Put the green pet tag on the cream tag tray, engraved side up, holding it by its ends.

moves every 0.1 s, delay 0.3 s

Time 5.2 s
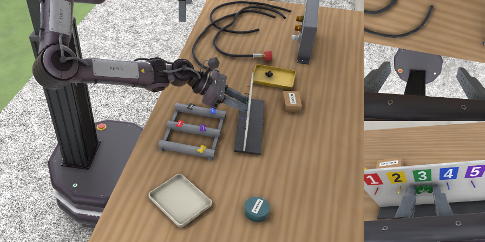C542 R546707498589542485483500401028e421653470 L501669568500600500483500401110e480554630

R482497499501500506500
R477495493502500512500
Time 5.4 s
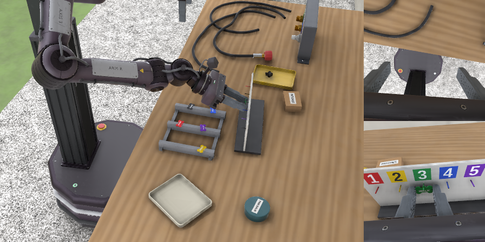C542 R545707498589542485483500401028e420653469 L501669568500600500483500401110e480554630

R469494480502499517500
R463494465503499520500
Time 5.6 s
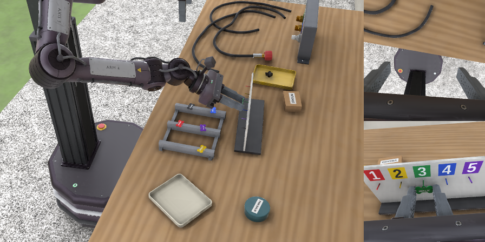C542 R543707498589543485483500401028e419651469 L501669568500600500483500401110e480554630

R462496454503500521500
R466498449503500519500
